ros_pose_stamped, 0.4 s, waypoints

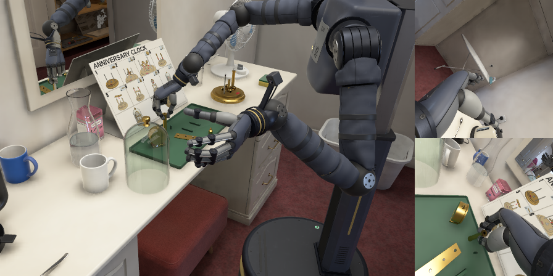R 616 -63 85, 0 0 -100, 94 34 0, 4, tips 15 36 124, 24 55 125, 6 54 124, -10 40 59, -21 40 54. L 447 562 390, 97 20 12, 19 -98 10, 96, tips 15 12 123, 21 -106 124, 4 -106 125, -13 -107 122, -28 -104 102. Camera 373 1229 762, 5 -86 -51, -99 -9 5
right_pose: {position: {x: 0.6163, y: -0.0630, z: 0.0849}, orientation: {x: 0.574, y: 0.819, z: 0.000, w: 0.001}}
right_gripper: {position: 0.0036}
right_thumb: {thumb_x: 0.0146, thumb_y: 0.0360, thumb_z: 0.1236}
right_index: {index_x: 0.0243, index_y: 0.0555, index_z: 0.1252}
right_middle: {middle_x: 0.0055, middle_y: 0.0538, middle_z: 0.1245}
right_ring: {ring_x: -0.0096, ring_y: 0.0405, ring_z: 0.0591}
right_little: {little_x: -0.0212, little_y: 0.0396, little_z: 0.0535}
left_pose: {position: {x: 0.4473, y: 0.5617, z: 0.3897}, orientation: {x: -0.656, y: -0.103, z: -0.747, w: 0.039}}
left_gripper: {position: 0.0960}
left_thumb: {thumb_x: 0.0150, thumb_y: 0.0120, thumb_z: 0.1231}
left_index: {index_x: 0.0211, index_y: -0.1057, index_z: 0.1242}
left_middle: {middle_x: 0.0040, middle_y: -0.1062, middle_z: 0.1253}
left_ring: {ring_x: -0.0126, ring_y: -0.1069, ring_z: 0.1215}
left_little: {little_x: -0.0282, little_y: -0.1044, little_z: 0.1022}

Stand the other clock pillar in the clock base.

right_pose: {position: {x: 0.6157, y: -0.0627, z: 0.1065}, orientation: {x: 0.574, y: 0.819, z: -0.001, w: 0.001}}
right_gripper: {position: 0.0000}
right_thumb: {thumb_x: 0.0168, thumb_y: 0.0503, thumb_z: 0.1189}
right_index: {index_x: 0.0222, index_y: 0.0470, index_z: 0.1217}
right_middle: {middle_x: 0.0054, middle_y: 0.0477, middle_z: 0.1217}
right_ring: {ring_x: -0.0106, ring_y: 0.0422, ring_z: 0.0566}
right_little: {little_x: -0.0214, little_y: 0.0413, little_z: 0.0513}
left_pose: {position: {x: 0.4470, y: 0.5617, z: 0.3898}, orientation: {x: -0.656, y: -0.103, z: -0.747, w: 0.039}}
